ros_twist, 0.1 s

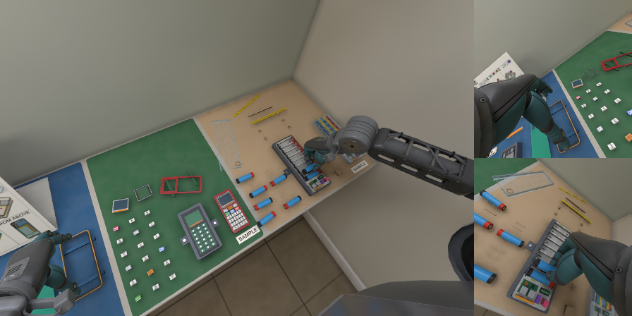R 316 -379 873, -32 0 -95, 95 -5 -32, 4, tips 15 33 124, 16 60 125, 7 45 62, -10 43 56. L 368 312 980, 0 1 -100, -100 0 0, 96, tips 15 12 123, 21 -106 124, 4 -106 125, -13 -107 122. Base. Camera 184 50 1499, 39 -30 -87, -51 -86 7

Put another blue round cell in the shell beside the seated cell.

right_twist: {linear: {x: 0.001, y: -0.003, z: -0.020}, angular: {x: -0.05, y: 0.01, z: -0.02}}
right_gripper: {position: 0.000}
right_thumb: {thumb_x: 0.013, thumb_y: 0.006, thumb_z: -0.009}
right_index: {index_x: 0.000, index_y: 0.000, index_z: 0.000}
right_middle: {middle_x: 0.000, middle_y: 0.000, middle_z: 0.000}
right_ring: {ring_x: 0.000, ring_y: 0.000, ring_z: 0.000}
left_twist: {linear: {x: 0.000, y: 0.000, z: 0.000}, angular: {x: 0.00, y: 0.00, z: 0.00}}
left_gripper: {position: 0.096}
left_thumb: {thumb_x: 0.000, thumb_y: 0.000, thumb_z: 0.000}
left_index: {index_x: 0.000, index_y: 0.000, index_z: 0.000}
left_middle: {middle_x: 0.000, middle_y: 0.000, middle_z: 0.000}
left_ring: {ring_x: 0.000, ring_y: 0.000, ring_z: 0.000}
cmd_vel: {linear: {x: 0.000, y: 0.000}, angular: {z: 0.00}}
